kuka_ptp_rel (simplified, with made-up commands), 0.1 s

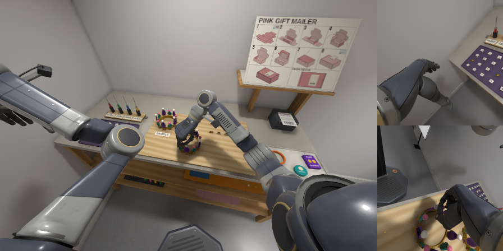R joints 27 56 -51 80 80 -103 -65, 473 -92 94, 1 -4 -100, -28 96 -4, 0, tips 17 39 106, 20 51 107, 7 43 69, -10 41 62, -22 40 56. L joints -17 83 50 86 -70 -92 -10, 537 404 278, -1 0 -100, -64 -77 0, 96, tips 15 12 123, 21 -106 124, 4 -106 125, -13 -107 122, -28 -104 102. Torso joints 576. Base. Camera 115 -19 590, 68 -16 -71, -23 -97 0

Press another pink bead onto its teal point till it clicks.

R: PTP_REL {A1 1.79, A2 -1.60, A3 0.35, A4 3.07, A5 -2.57, A6 1.51, A7 5.85}
L: PTP_REL {A1 0.03, A2 -0.03, A3 0.04, A4 -0.10, A5 0.03, A6 0.06, A7 0.07}
